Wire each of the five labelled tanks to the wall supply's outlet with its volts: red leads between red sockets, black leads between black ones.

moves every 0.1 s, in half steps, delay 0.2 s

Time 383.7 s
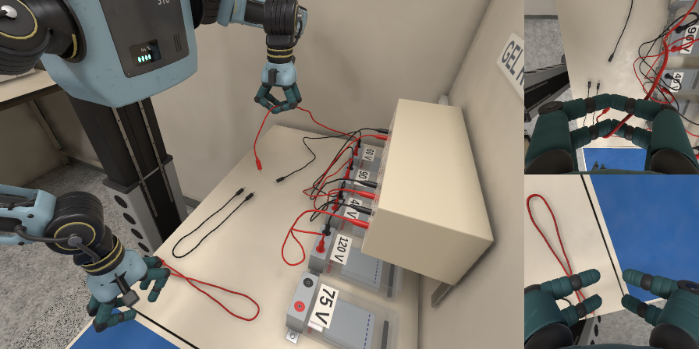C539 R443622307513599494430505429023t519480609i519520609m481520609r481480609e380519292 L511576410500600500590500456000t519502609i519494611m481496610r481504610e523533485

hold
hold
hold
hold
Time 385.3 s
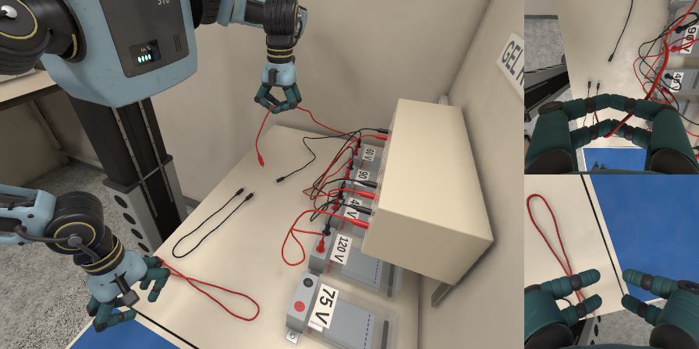C539 R443622307513599494430505429023t519480609i519520609m481520609r481480609e380519292 L511576410500600500590500456000t519502609i519494611m481496610r481504610e523533485

L512516427500502500500
L513522425
L512528427
L509538434
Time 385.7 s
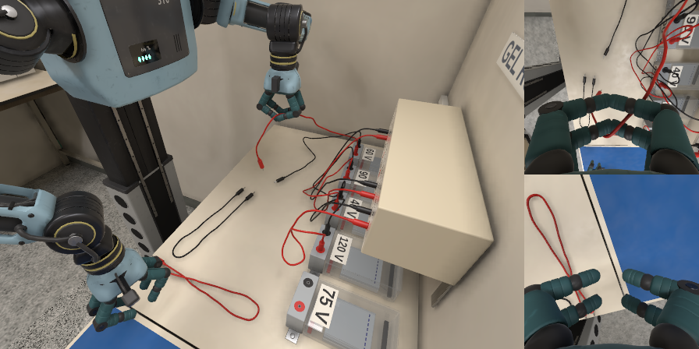C539 R443622307513599494430505429023t519480609i519520609m481520609r481480609e380519292 L513578401499600500590501456000t519502609i519494611m481496610r481504610e525536476

L508548442
L506560458
L506568472497502498500
L505574494
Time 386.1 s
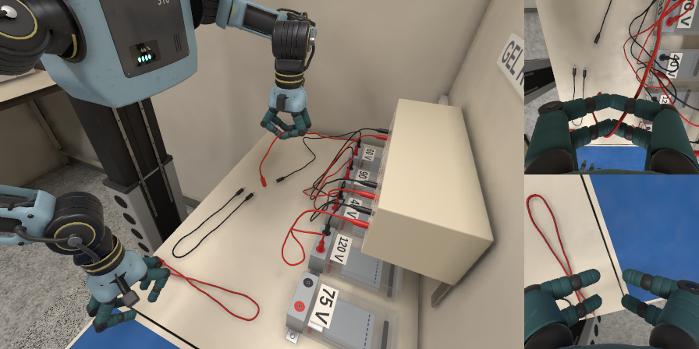C539 R443622307513599494430505429023t519480609i519520609m481520609r481480609e380519292 L515584389499600501589501455000t519502609i519494611m481496610r481504610e526539464

L507576510
L509574529
L510570540
L512568548
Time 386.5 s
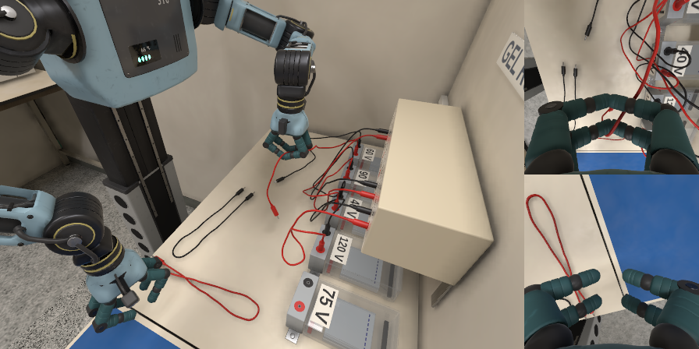C539 R443622307513599494430505429023t519480609i519520609m481520609r481480609e380519292 L516596386500600500589500454000t519502609i519494611m481496610r481504610e524543462

L513564549500502500500
L514562552
L515560553
L515558553
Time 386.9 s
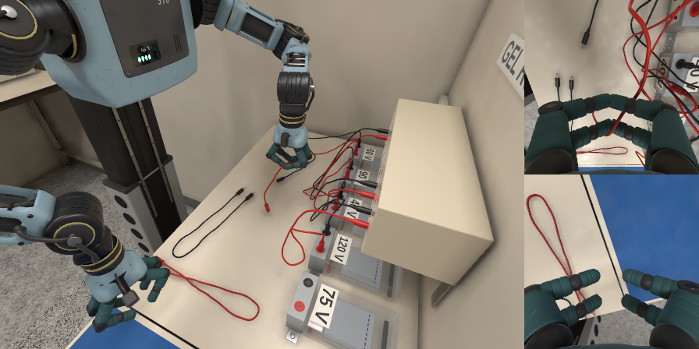C539 R443622307513599494430505429023t519480609i519520609m481520609r481480609e380519292 L518608393500600500589500454000t519502609i519494611m481496610r481504610e522546469

L517558555
L517558555
L519558556
L517558555500502497500
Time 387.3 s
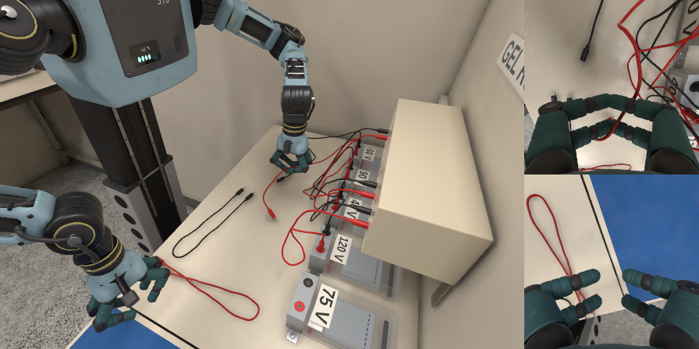C539 R443622307513599494430505429023t519480609i519520609m481520609r481480609e380519292 L521617400500600500589500454000t519502609i519494611m481496610r481504610e520548476

L517558555
L517556552
L517548547500500500500
L511532533
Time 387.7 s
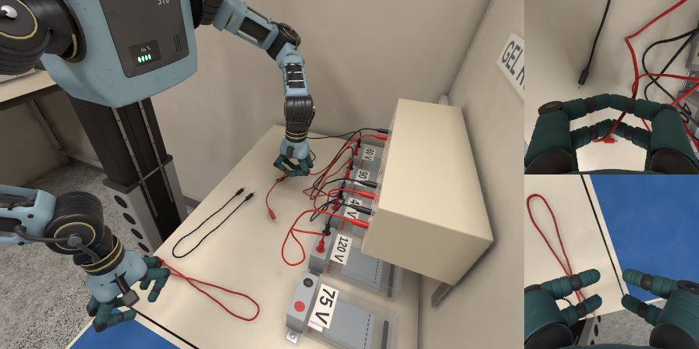C539 R443622307513599494430505429023t519480609i519520609m481520609r481480609e380519292 L524629411500600500588500453000t519502609i519494611m481496610r481504610e517549483

L505516516
hold
L499500502
hold
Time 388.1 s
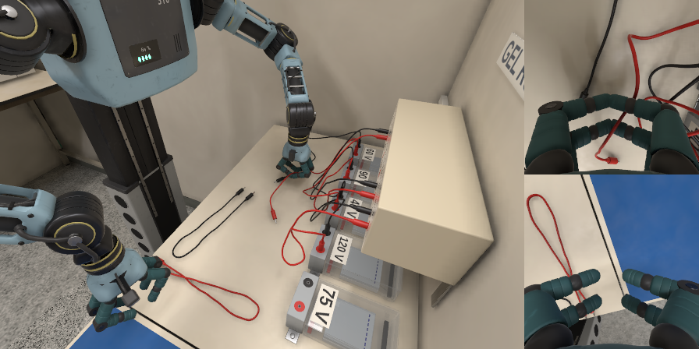C539 R443622307513599494430505429023t519480609i519520609m481520609r481480609e380519292 L527636417500600500588500453000t519502609i519494611m481496610r481504610e515549486

hold
Lt500483482r500477471
Lt500491488i500518479m500516480r500484481
Lt500508497i500499493m500498494r500503495
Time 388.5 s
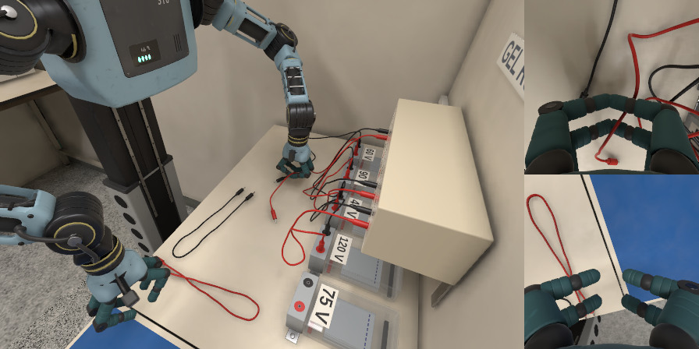C539 R443622307513599494430505429023t519480609i519520609m481520609r481480609e380519292 L527636417500600500588500453000t519502609i519494611m481496610r481504610e515549486

Lt500517499i500484498m500482498r500518499
Lt500520501i500482500m500481500r500521500
Lt500520502r500521502
Lt500511501r500511501
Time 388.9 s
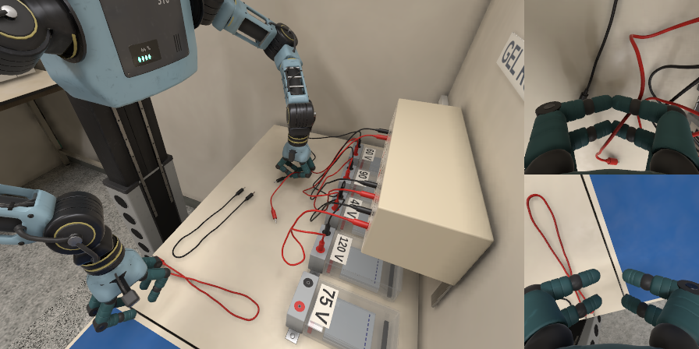C539 R443622307513599494430505429023t519480609i519520609m481520609r481480609e380519292 L527636417500600500588500453001t519509607i519492607m481492607r481508607e515549486

Lt500503500r500503500
Lt500499500r500499500
hold
hold
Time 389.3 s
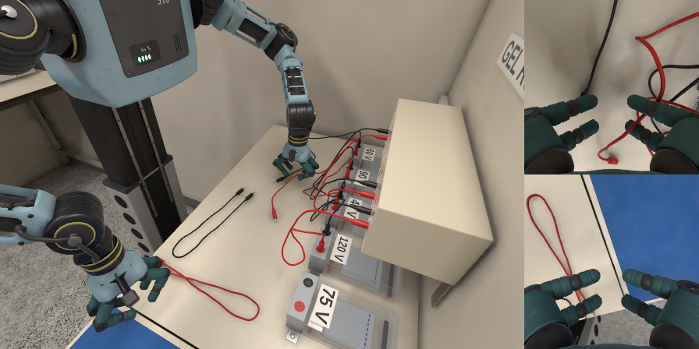C539 R443622307513599494430505429023t519480609i519520609m481520609r481480609e380519292 L527636417500600500588500453031t519525609i519477609m481476609r481525609e515549486

hold
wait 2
L497498500
L492490494
L485480487
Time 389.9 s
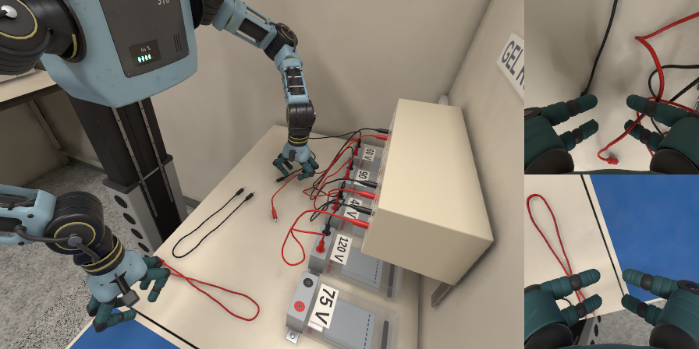C539 R443622307513599494430505429023t519480609i519520609m481520609r481480609e380519292 L527636417500600500588500453031t519524609i519477609m481476609r481524609e515549486

L480468483
L479464482
L485472487
L492484494
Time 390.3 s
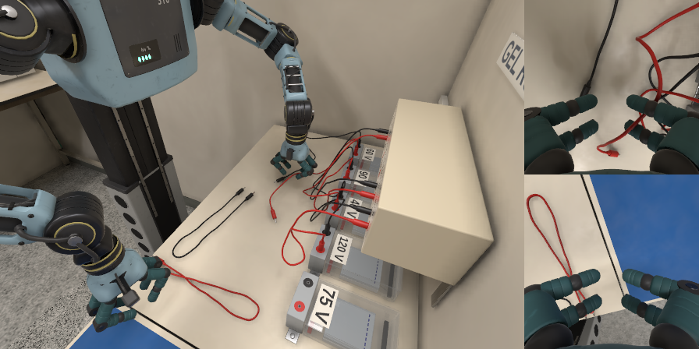C539 R443622307513599494430505429023t519480609i519520609m481520609r481480609e380519292 L524632414500600500588500453031t519524609i519477609m481476609r481524609e516549485

hold
L499498502
hold
L496502502498500499500
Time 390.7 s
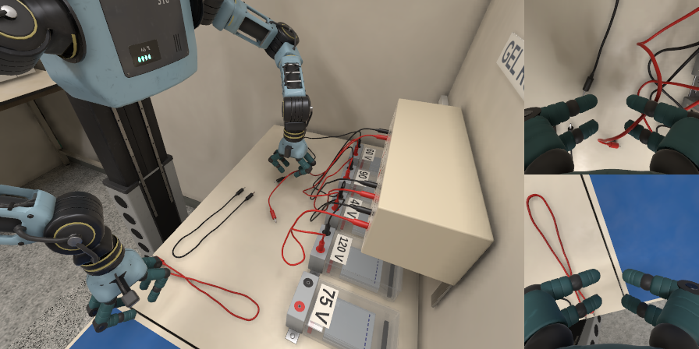C539 R443622307513599494430505429023t519480609i519520609m481520609r481480609e380519292 L523629413500600500588500453031t519524609i519477609m481476609r481524609e516549485

L488512503494500488500
L475524507487500473500
L461528509480500460500
L450526511476500452500
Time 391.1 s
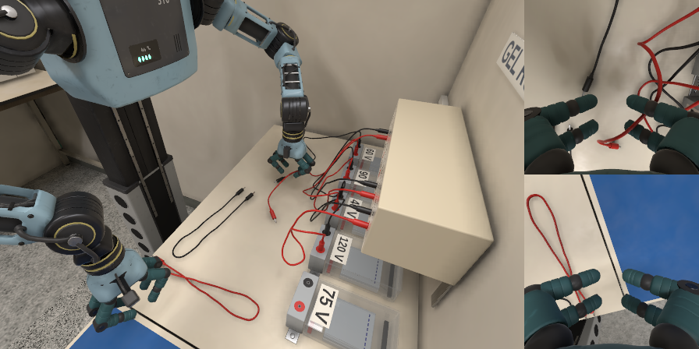C539 R443622307513599494430505429023t519480609i519520609m481520609r481480609e380519292 L522631413504600498588496453031t519524609i519477609m481476609r481524609e516549485

L446518510476500452500
L447512508478500459500
L465504504486502472500e482514511
L482502501
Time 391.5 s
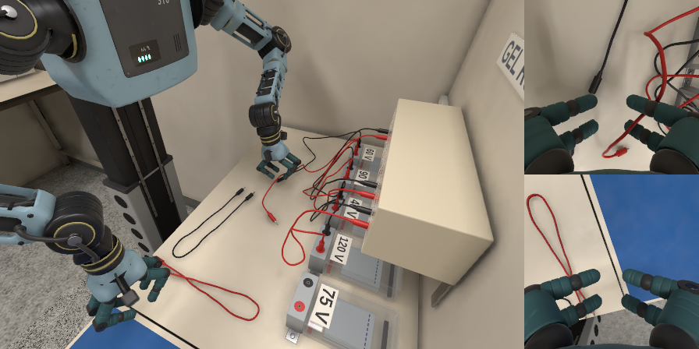C539 R443622307513599494430505429023t519480609i519520609m481520609r481480609e380519292 L515635414530594486583467455031t519524609i519476609m481476609r481524609e511552491

L494500501496500495500
L499500502498500499500
hold
Lt500504503i500496503m500497503r500504503
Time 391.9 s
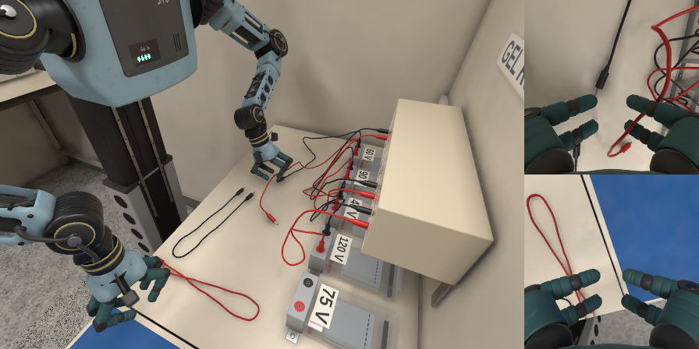C539 R443622307513599494430505429023t519480609i519520609m481520609r481480609e380519292 L512635414538591481580458457031t519524609i519476609m481476609r481524609e508554492

L499498502t500515514i500483517m500483517r500517517
L499494502t500519521i500481521m500482521r500518521
L499492502t500514517
L500492503t500507509i500490509m500490509r500510509
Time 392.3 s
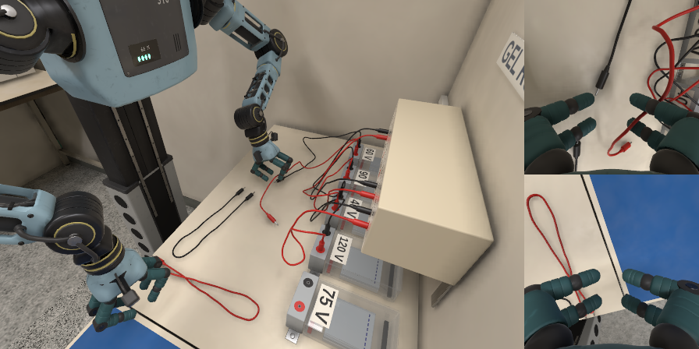C539 R443622307513599494430505429023t519480609i519520609m481520609r481480609e380519292 L512635414538590481580457457047t519532617i519469618m481468618r481532618e508554492

L500492503t500504503i500495504
L499492502
L499492502
L499492502
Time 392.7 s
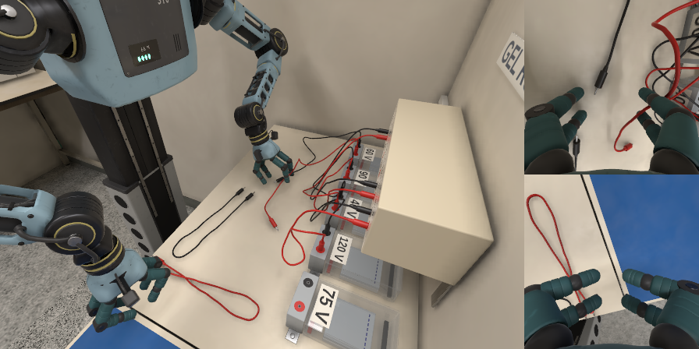C539 R443622307513599494430505429023t519480609i519520609m481520609r481480609e380519292 L512634414538591481580458457073t519544631i519455631m481455631r481545631e508554493

L499492502
L499492502
L499492502
L499492502
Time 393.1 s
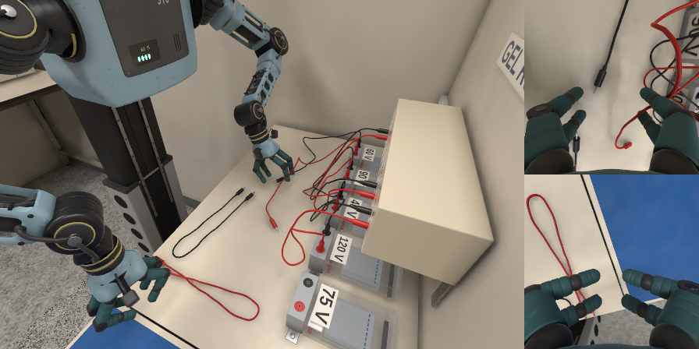C539 R443622307513599494430505429023t519480609i519520609m481520609r481480609e380519292 L512632414538591481580458457075t519545631i519454631m481454631r481546631e509553493

L499492502
L499492502
L499486502
L499478502
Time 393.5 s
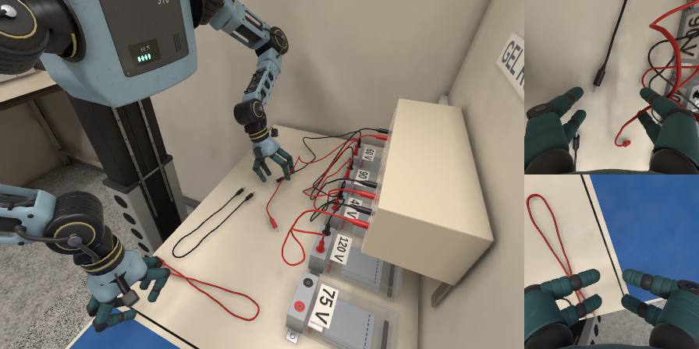C539 R443622307513599494430505429023t519480609i519520609m481520609r481480609e380519292 L512631414538591481580458457075t519545631i519454631m481454631r481546631e509553493

L499466502
L499458502
L499454502
L499456502
